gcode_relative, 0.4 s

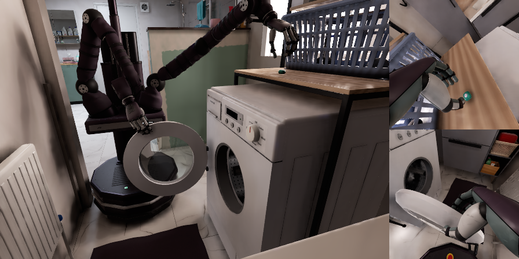R 354 117 688, -16 45 -88, 98 -1 -18, 37, tips 16 16 140, 22 68 140, 5 68 141, -13 68 137, -27 65 121. L 550 701 1029, 8 17 -98, -97 -22 -11, 42, tips 15 -13 139, 21 -71 140, 4 -71 140, -13 -71 136, -28 -74 120. Camera 1359 79 1051, -90 25 -36, 27 96 -2

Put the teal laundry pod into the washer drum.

T1 G91 G1 X-1.2 Y0.4 Z0.2 A0.0 B0.0 C-0.2 S22.0
T1 M100 (ring) -0.1 -1.6 -0.2
T2 G91 G1 X1.0 Y2.4 Z0.3 A0.2 B-0.3 C0.2 S42.8
